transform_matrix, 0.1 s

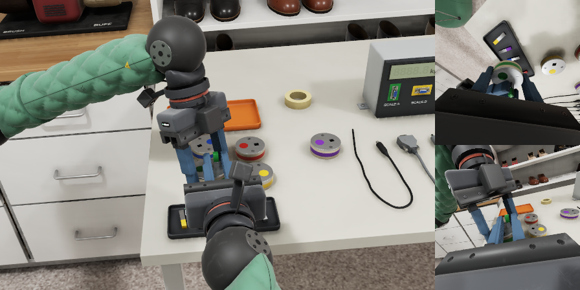R 490 595 126, -19 98 -1, 98 19 -1, 17. L 476 597 102, 18 -25 -95, 63 77 -8, 59. Camera 552 14 585, -8 80 -59, 100 6 -5
right matrix: 0.005 0.983 -0.186 0.490 0.011 0.186 0.982 0.595 1.000 -0.007 -0.010 0.126; gripper: 0.017
left matrix: -0.756 0.629 0.184 0.476 0.584 0.774 -0.246 0.597 -0.297 -0.079 -0.952 0.102; gripper: 0.059

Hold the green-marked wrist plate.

right matrix: 0.005 0.982 -0.187 0.491 0.011 0.187 0.982 0.593 1.000 -0.007 -0.010 0.126
left gripper: 0.049
